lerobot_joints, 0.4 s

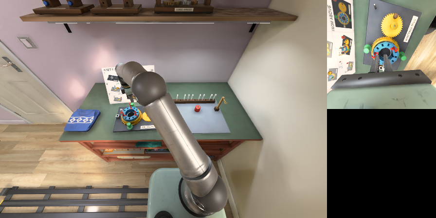R joints -43 43 -12 72 9 66 99, 547 371 184, 0 0 -100, -93 -37 0, 12. Torso joints 517. Base. Head 0 50. Camera 10 150 724, 64 0 -77, 0 -100 0
{"j1.pos": -43.4, "j2.pos": 43.1, "j3.pos": -12.5, "j4.pos": 71.8, "j5.pos": 9.5, "j6.pos": 66.2, "j7.pos": 98.7, "grip.pos": 11, "t1.pos": 516.6, "forward.pos": 0.0, "left.pos": 0.0, "turn_left.pos": 0.0, "pan.pos": 0.1, "tilt.pos": 50.0}

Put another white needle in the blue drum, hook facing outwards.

{"j1.pos": -30.4, "j2.pos": 40.0, "j3.pos": -8.0, "j4.pos": 76.9, "j5.pos": 5.9, "j6.pos": 63.5, "j7.pos": 66.8, "grip.pos": 15, "t1.pos": 516.7, "forward.pos": 0.0, "left.pos": 0.0, "turn_left.pos": 0.0, "pan.pos": 0.1, "tilt.pos": 50.0}
